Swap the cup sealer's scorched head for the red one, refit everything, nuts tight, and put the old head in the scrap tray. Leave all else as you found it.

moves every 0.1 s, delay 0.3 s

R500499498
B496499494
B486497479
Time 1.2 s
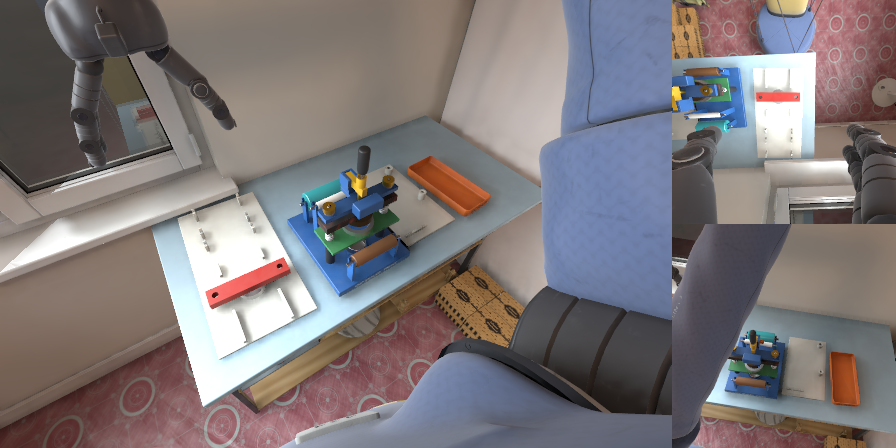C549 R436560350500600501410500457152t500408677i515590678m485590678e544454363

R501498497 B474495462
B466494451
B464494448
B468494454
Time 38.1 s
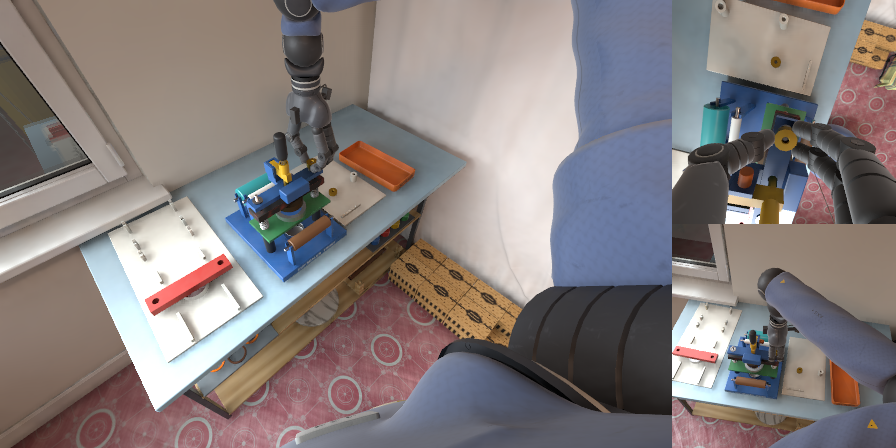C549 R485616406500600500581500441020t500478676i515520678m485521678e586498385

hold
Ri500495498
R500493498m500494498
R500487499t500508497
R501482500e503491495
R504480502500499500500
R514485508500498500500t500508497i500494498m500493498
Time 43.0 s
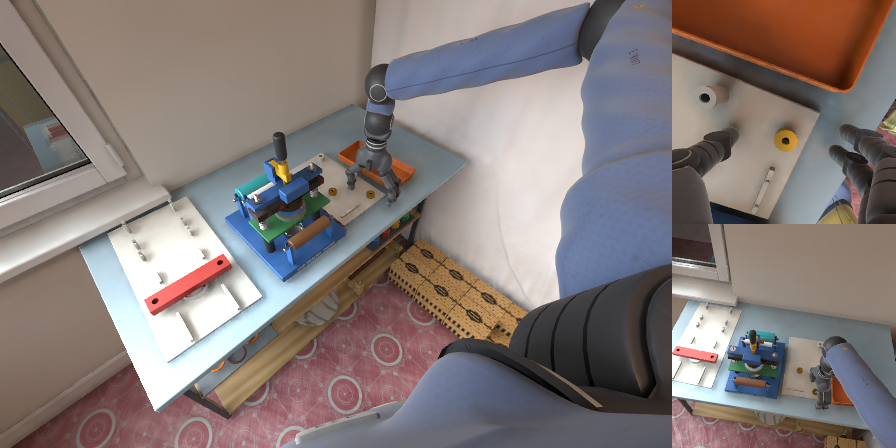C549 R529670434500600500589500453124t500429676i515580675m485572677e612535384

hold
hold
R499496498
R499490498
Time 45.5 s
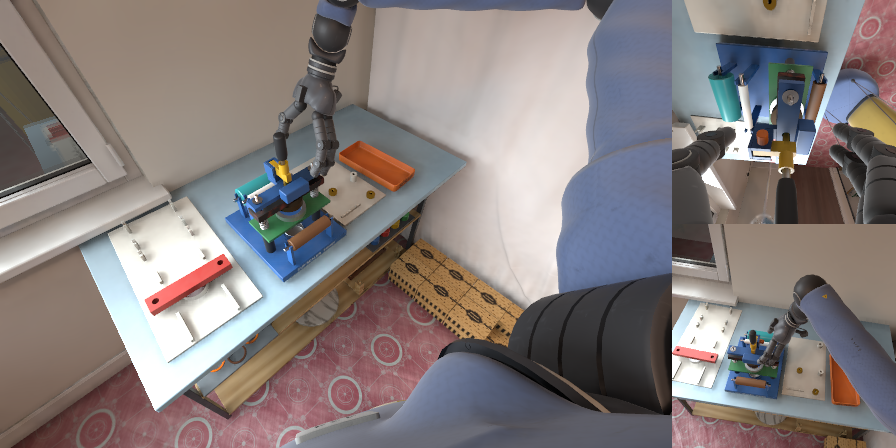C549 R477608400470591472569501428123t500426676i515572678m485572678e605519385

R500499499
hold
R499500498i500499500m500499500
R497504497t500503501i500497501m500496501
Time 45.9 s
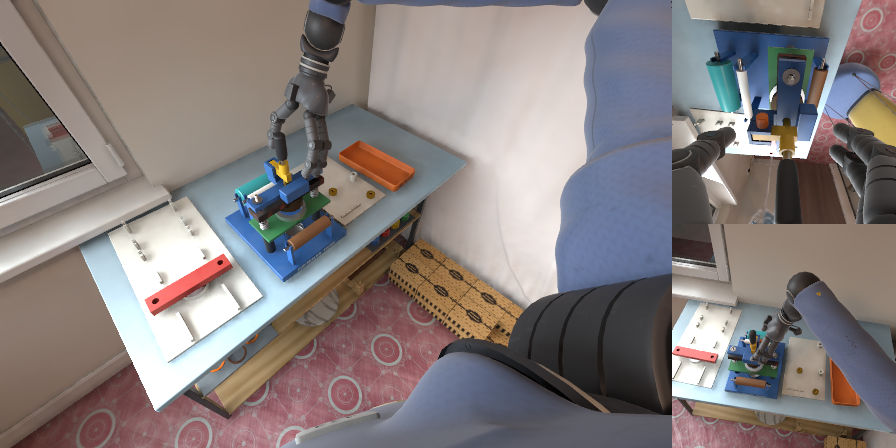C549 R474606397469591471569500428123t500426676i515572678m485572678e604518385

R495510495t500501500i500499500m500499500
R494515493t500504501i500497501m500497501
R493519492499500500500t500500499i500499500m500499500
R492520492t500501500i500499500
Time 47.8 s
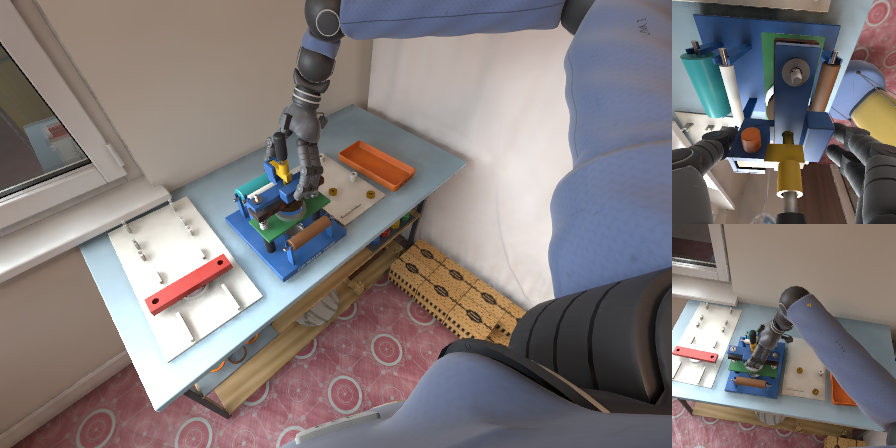C549 R469620393469590470569500428112t500432677i515566678m485567678e600525388

Ri500501500m500499500
R499499499t500509501i500494501m500494501
Rt500522500i500485500m500485500
Rt500531498i500476499m500477499
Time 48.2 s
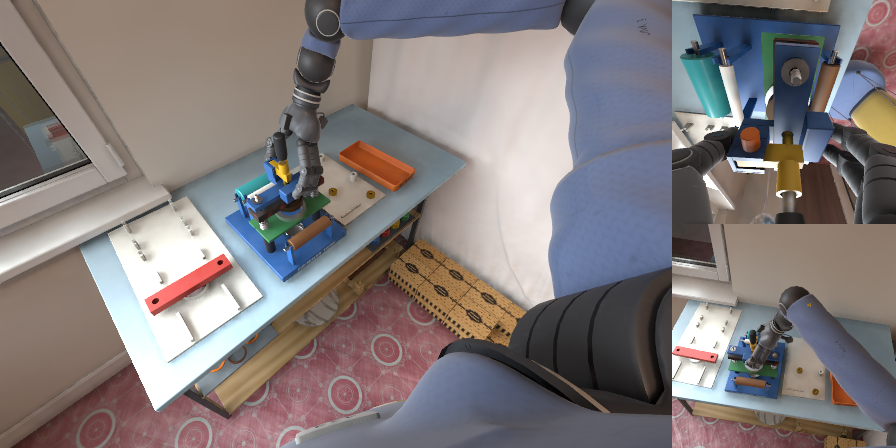C549 R469620393469590470569500428107t500432676i515562678m485562678e600525388

Ri500476499m500476499
Rt500530498i500474499m500474499
hold
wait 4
R498499499
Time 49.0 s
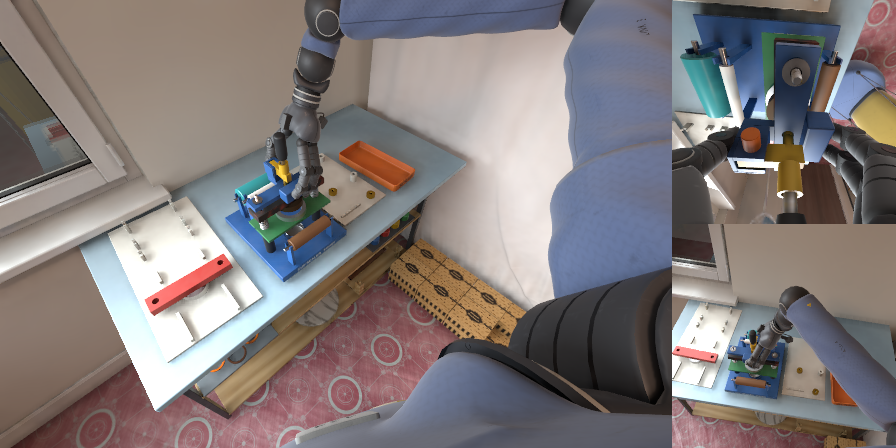C549 R469620393469590470569500428102t500436677i515561678m485561678e600525388

hold
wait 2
R500493498e503495498
R500487498
R499479498
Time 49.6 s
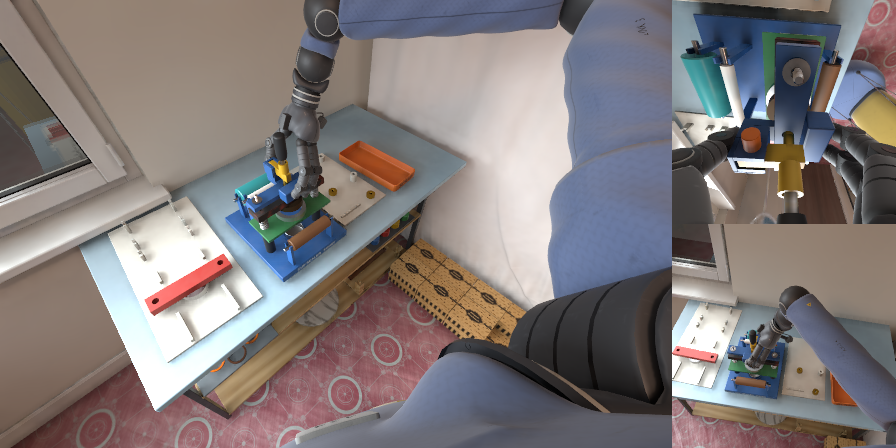C549 R469620393469590470569500428102t500437677i515561678m485561678e600525388

R499474499
R500471501500501500500
R499472505500502500500
R498476519500504500500
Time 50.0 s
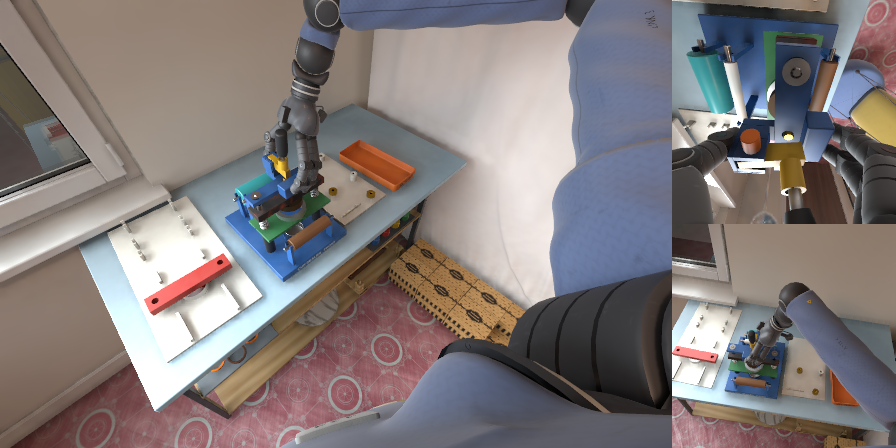C549 R469614393469590470569500428102t500436677i515561678m485561678e600522387

R497484533500506500500e494494501
R497492544500506500500e490495503
R497499549500506500500e487499505
R498505551500506500500e484504507
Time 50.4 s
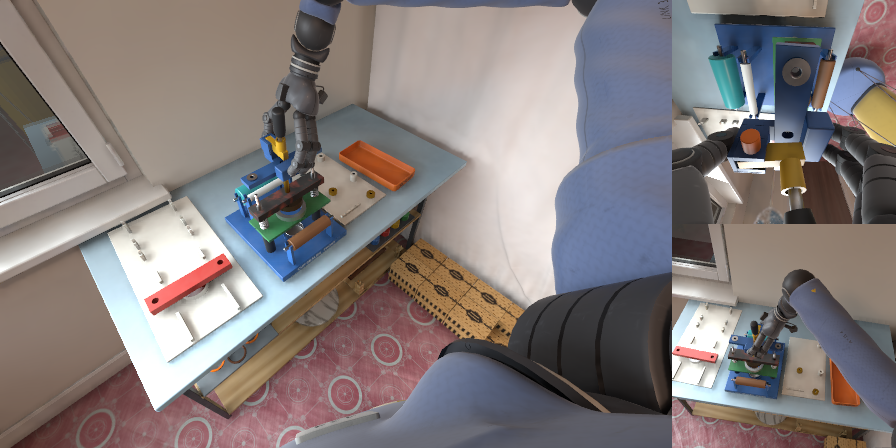C549 R468605399468590472566500425102t500436677i515561678m485561678e600518387

R499509550501506500500e482507508
R499512550501506500500e481507508
R499514549501506500500e480508508
R500516548501506500500e479509508
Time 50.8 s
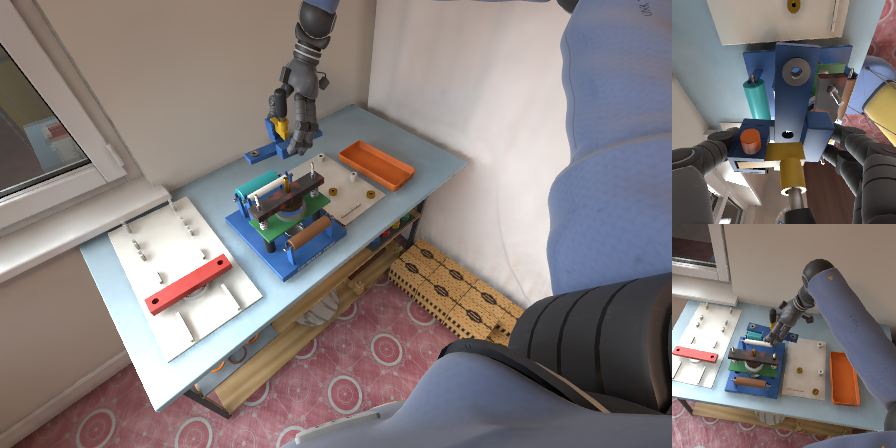C549 R467607420465590474559499419102t500436677i515561678m485560678e595518388

R501519547501506500500e477511509
R502523544501505500500e477514509
R503527541502505500500e477518509
R505533536502506500500e481522508
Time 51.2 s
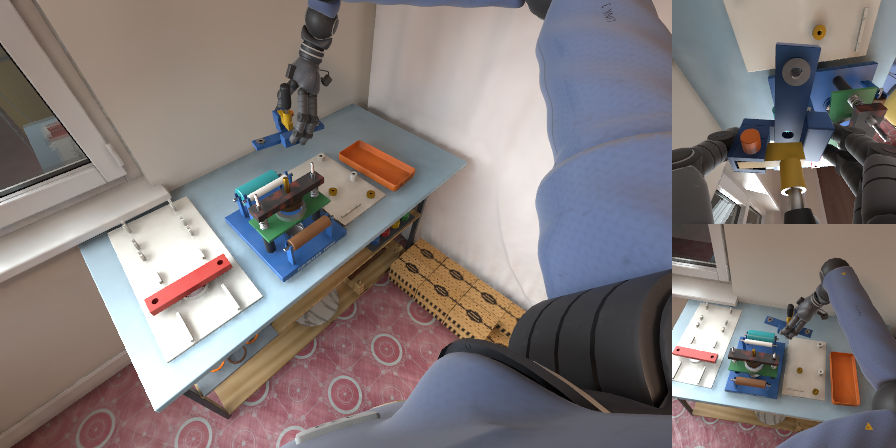C549 R467614442463590476552499415102t500436677i515561678m485560678e586520392

R507537530501507500500e485525507
R510542522501506500500e493527505
R511546514501506500500e498530504
R511548507501506500500e503533503
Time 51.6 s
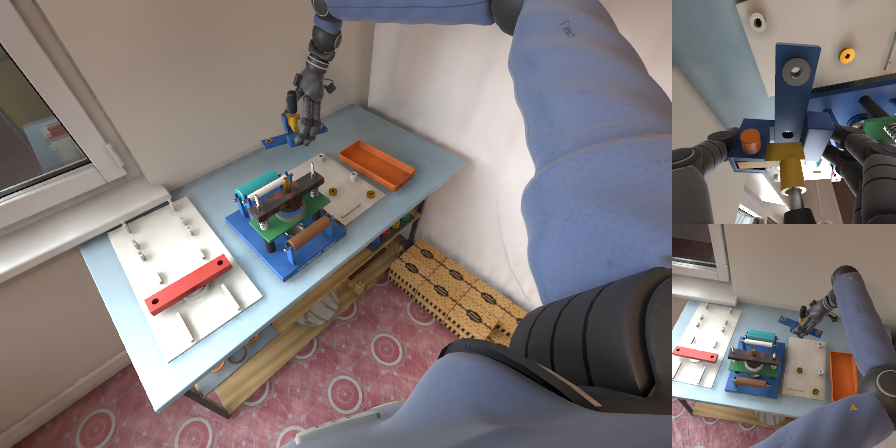C549 R469629460462590480546499411102t500436677i515561678m485560678e577527395

R510548503501505500500
R508545499501503500500
R505538498501502500500
R503527498
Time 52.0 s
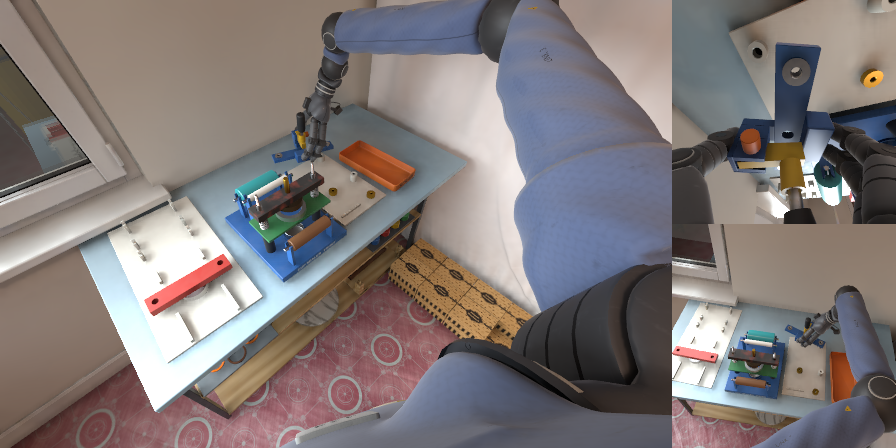C549 R474650466461590483538499408102t500436677i515561678m485560678e576539396

R501516498
R500507498
R500505498
R500502499
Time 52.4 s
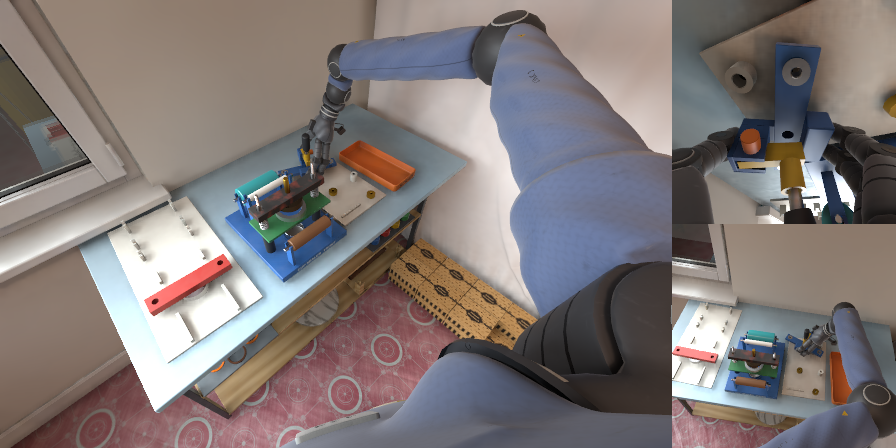C549 R475666466460590484536500407102t500436677i515561678m485560678e577549397

R500500499
R500500499
hold
hold
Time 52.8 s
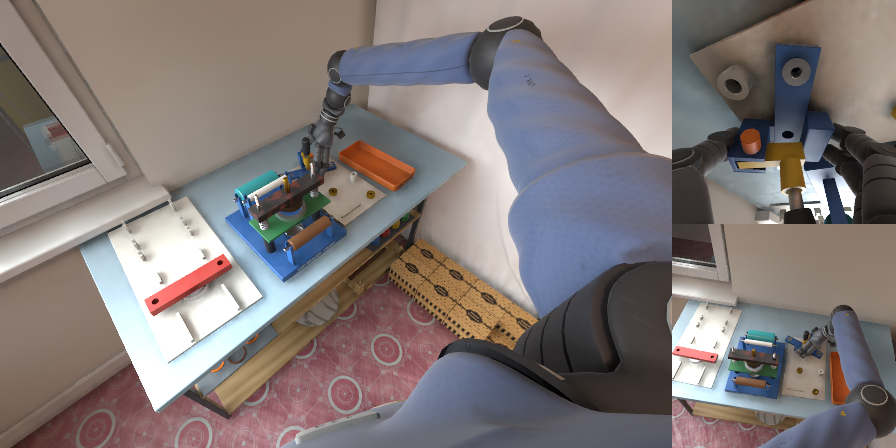C549 R475669466460590484536500407102t500436677i515561678m485560678e576551397

R500497499500500500500
hold
hold
hold
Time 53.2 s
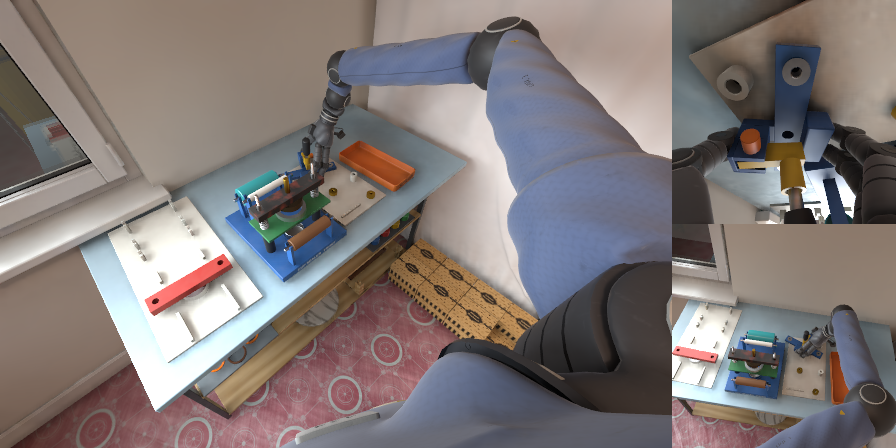C549 R475669466461590484536499407102t500436677i515561678m485560678e576551397

R500496499
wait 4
R500498498t500515500i500487500m500488500
Rt500501500i500500501m500500501
Rt500499500i500502500m500501500
Rt500498500i500503500m500502500
Rt500497500i500503500m500503500
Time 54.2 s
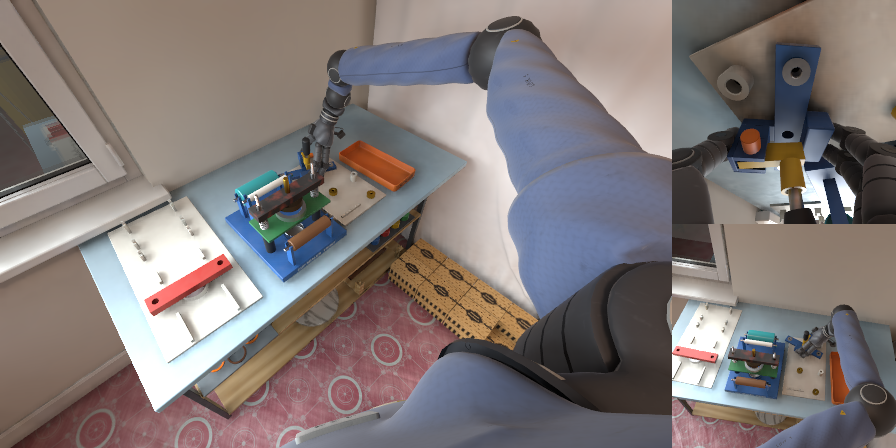C549 R475669466460590484536499407102t500436677i515561678m485561678e576551397

Rt500493500i500507500m500508500
Rt500485500i500515500m500516500
Rt500486500i500517499m500517499
Rt500490500
